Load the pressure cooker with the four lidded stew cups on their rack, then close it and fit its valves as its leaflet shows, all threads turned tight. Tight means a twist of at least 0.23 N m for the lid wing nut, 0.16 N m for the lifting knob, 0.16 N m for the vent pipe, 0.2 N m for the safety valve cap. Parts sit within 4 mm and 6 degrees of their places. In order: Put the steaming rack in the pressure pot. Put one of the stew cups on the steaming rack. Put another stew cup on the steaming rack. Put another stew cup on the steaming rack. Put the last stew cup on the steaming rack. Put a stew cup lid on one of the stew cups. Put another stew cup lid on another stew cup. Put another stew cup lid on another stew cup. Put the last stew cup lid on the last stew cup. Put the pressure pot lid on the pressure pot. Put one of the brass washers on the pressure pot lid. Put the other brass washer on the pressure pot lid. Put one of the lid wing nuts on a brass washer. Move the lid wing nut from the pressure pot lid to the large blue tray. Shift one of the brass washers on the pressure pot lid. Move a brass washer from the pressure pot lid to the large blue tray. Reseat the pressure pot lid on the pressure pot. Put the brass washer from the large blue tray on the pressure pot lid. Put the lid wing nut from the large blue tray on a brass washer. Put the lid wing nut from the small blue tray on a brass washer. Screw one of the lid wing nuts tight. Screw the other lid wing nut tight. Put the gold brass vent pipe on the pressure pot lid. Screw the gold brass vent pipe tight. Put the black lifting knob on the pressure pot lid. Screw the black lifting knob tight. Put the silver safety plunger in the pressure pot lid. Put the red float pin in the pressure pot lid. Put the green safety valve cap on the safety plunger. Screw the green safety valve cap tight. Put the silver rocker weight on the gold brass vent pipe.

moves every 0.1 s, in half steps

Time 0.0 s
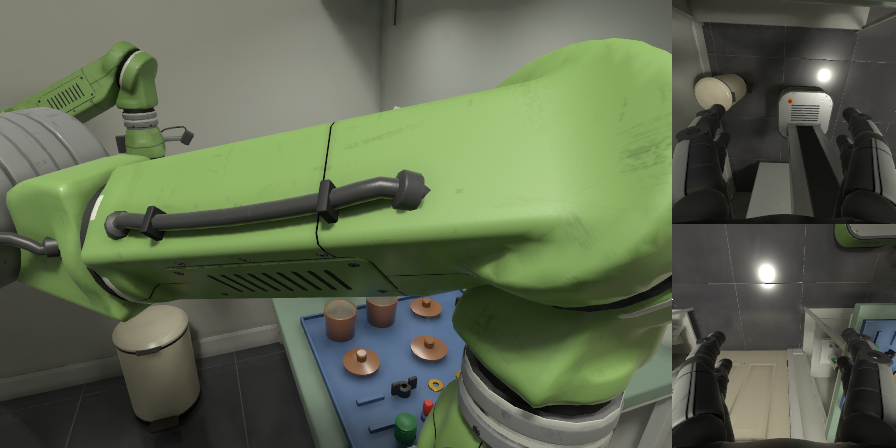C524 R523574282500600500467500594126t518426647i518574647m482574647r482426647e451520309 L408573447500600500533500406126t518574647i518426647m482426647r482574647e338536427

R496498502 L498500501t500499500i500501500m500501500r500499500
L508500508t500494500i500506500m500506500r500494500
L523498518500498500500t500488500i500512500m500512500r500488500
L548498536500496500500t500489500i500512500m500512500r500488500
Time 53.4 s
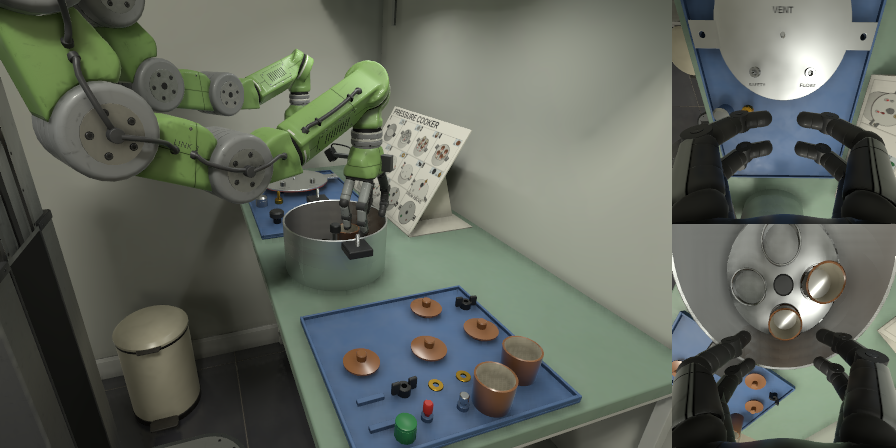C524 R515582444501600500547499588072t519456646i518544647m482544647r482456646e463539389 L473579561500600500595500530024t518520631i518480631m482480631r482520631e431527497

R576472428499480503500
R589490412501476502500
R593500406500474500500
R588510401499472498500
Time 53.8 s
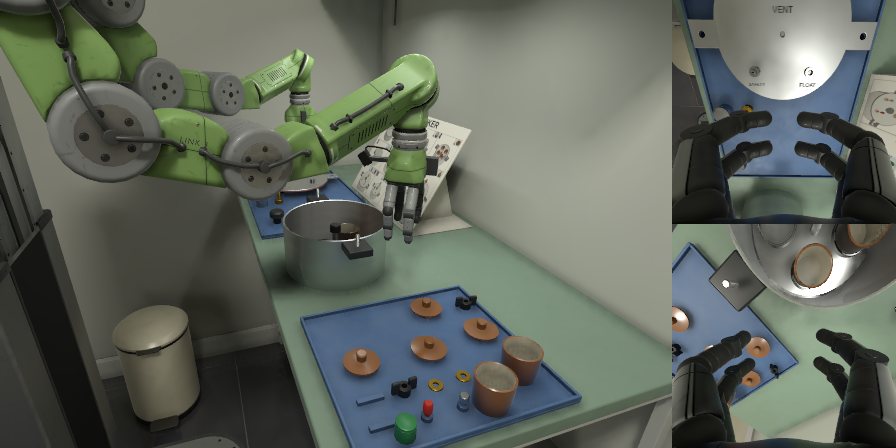C524 R534579425499600501529500596072t519456646i518544647m482544647r482456646e471535383 L473579561500600500595500530024t518520631i518480631m482480631r482520631e431527497

R586514400499474498500
R580518396499474498500
R576520393499474498500
R573522391499474498500
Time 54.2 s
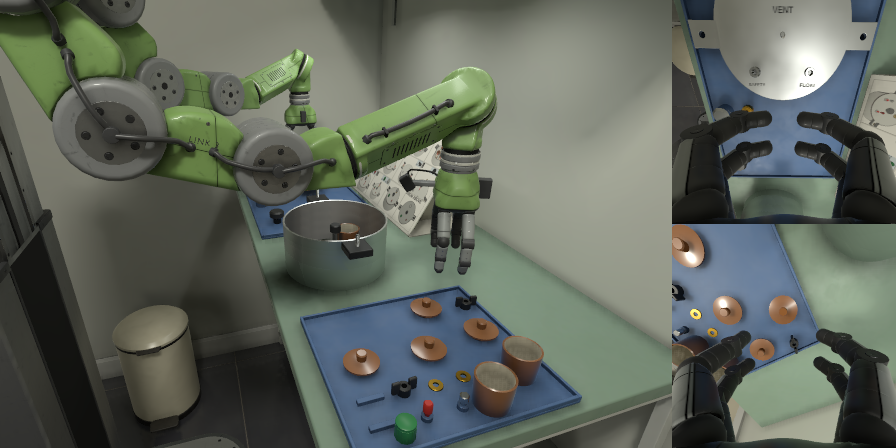C524 R550583404499600500511500599072t519456646i518544647m482544647r482456646e479533376 L473579561500600500595500530024t518520631i518480631m482480631r482520631e430527497

R570524390499474498500
R565526387499474498500
R558530386499474498500
R550530394499476498500
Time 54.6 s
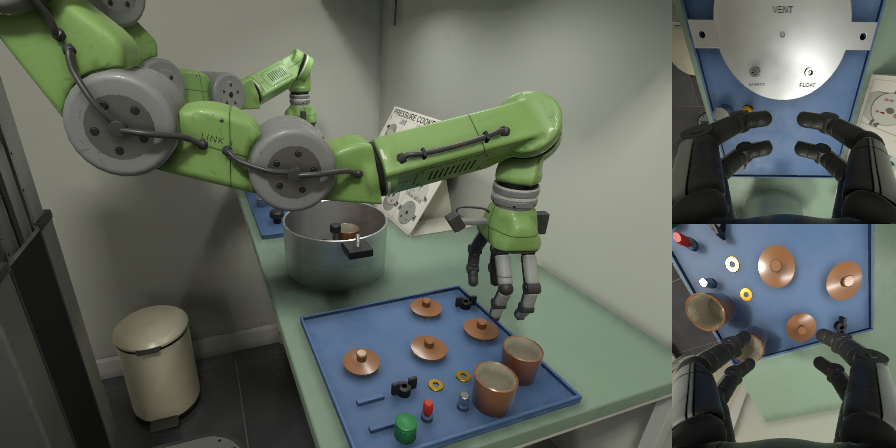C524 R563589380499600500492500600072t519456646i518544647m482544647r482456646e487531367 L473579561500600500595500530024t518520631i518480631m482480631r482520631e430527497

R542530406499480498500
R528526434499486498500
R514524461
R504518483499498498500
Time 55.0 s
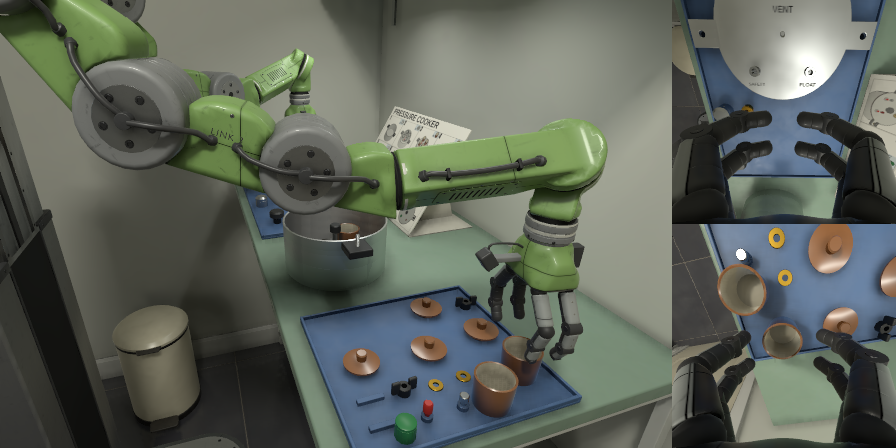C524 R569595368499600500484500599072t519456646i518544647m482544647r482456646e492530361 L473578561500600500595500530024t518520631i518480631m482480631r482520631e430527497

R499508494
R499502498
hold
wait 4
R496498500
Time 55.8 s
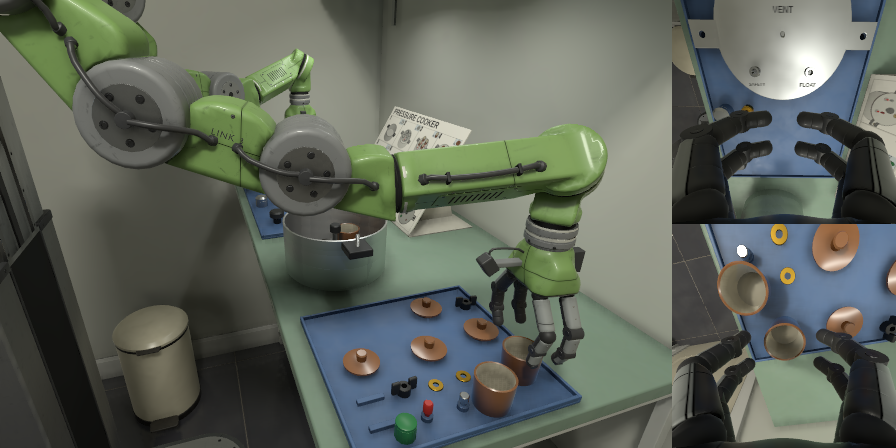C524 R569596368500600500484500599072t519456646i518544647m482544647r482456646e492530360 L473579561500600500595500530024t518520631i518480631m482480631r482520631e430527497

hold
hold
hold
R497504499t500504500i500496500m500496500r500504500
R497512499502498499500t500505500i500495500m500495500r500505500
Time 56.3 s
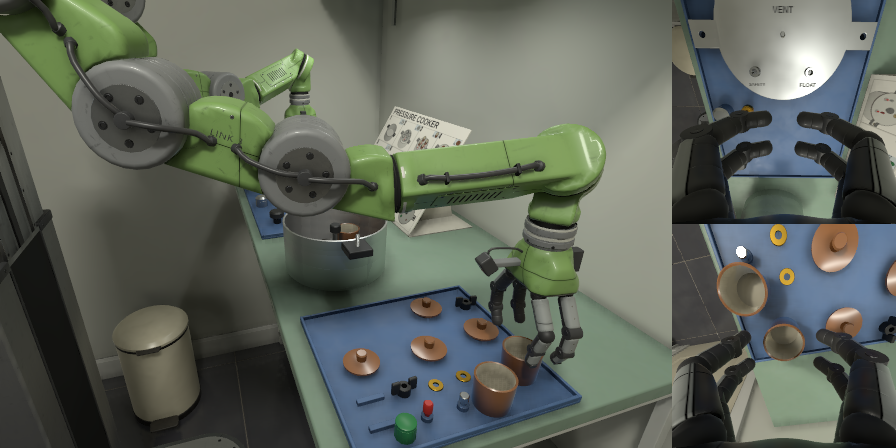C524 R569596368500600500484500599071t519457646i518544647m482543647r482456646e492530361 L473579561500600500595500530024t518520631i518480631m482480631r482520631e430527497

R497522499t500505500i500495500m500495500r500505500
R497526499t500505500i500495500m500495500r500505500
R497524499t500505500i500495500m500495500r500505500
R497518499t500505500i500495500m500495500r500505500
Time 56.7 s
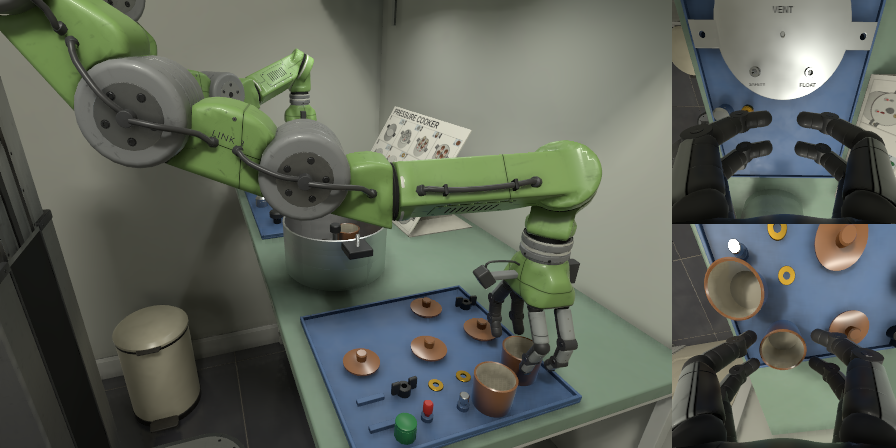C524 R569600369500600500483500599060t519462646i518538647m482538647r482462646e492531361 L473579561500600500595500530024t518520631i518480631m482480631r482520631e430527497

R499508498t500505500i500495500m500495500r500505500
R497502499t500504500i500495500m500495500r500505500
Rt500504500i500495500m500495500r500505500
Rt500504500i500495500m500495500r500505500
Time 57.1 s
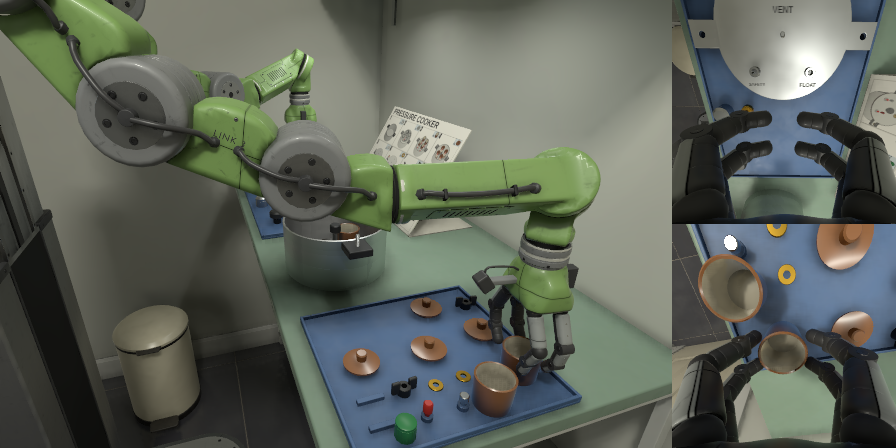C524 R569602369500600500483500599047t519469646i518532647m482532647r482468647e492532361 L473579561500600500595500530024t518520631i518480631m482480631r482520631e430527497

Rt500504500i500495500m500495500r500505500
Rt500504500i500495500m500495500r500505500
Rt500500501i500499500m500499500r500501500
Rt500506499i500491498m500491498r500509498
Rt500512496i500482494m500482494r500518494
Rt500517495i500476492m500475492r500525492
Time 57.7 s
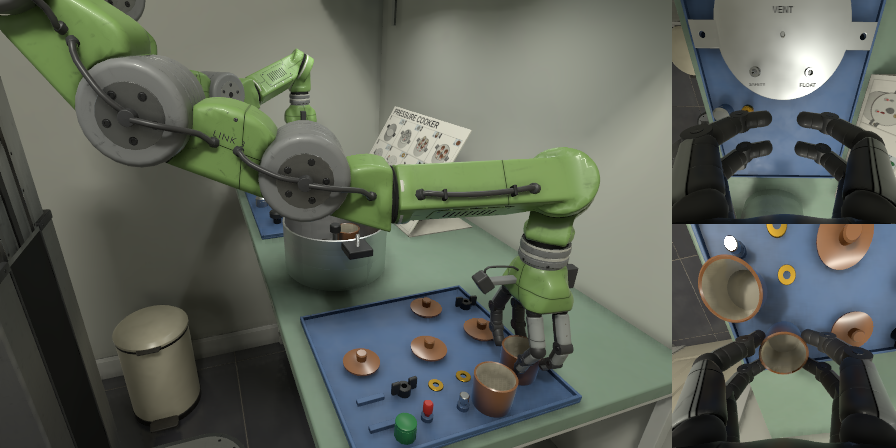C524 R569602369500600500483500599039t519472646i518527646m482528646r482472646e492532361 L473579561500600500595500530024t518520631i518480631m482480631r482520631e430527497

hold
R497492499
R497484499t499514495
R497474499
